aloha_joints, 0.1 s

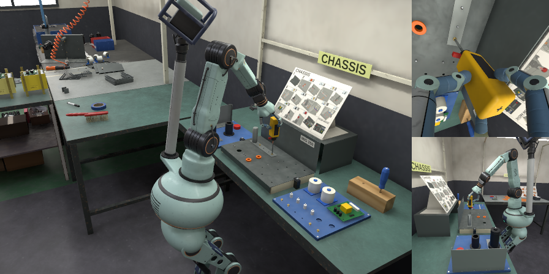R joints -22 0 125 -45 26 67, 442 108 217, 50 -8 -86, 85 -14 51, 39, tips 0 -23 145, 26 16 145, -24 16 145. Torso joints 251. Base. Camera -599 -1187 961, 40 80 -45, 90 -44 0
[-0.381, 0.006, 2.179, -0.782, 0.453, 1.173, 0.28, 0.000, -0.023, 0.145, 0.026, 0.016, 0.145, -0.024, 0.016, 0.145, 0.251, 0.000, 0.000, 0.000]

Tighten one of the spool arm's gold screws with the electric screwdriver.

[-0.377, 0.015, 2.182, -0.794, 0.443, 1.185, 0.17, 0.000, 0.004, 0.130, -0.024, -0.006, 0.102, 0.025, -0.006, 0.101, 0.250, 0.000, 0.000, 0.000]
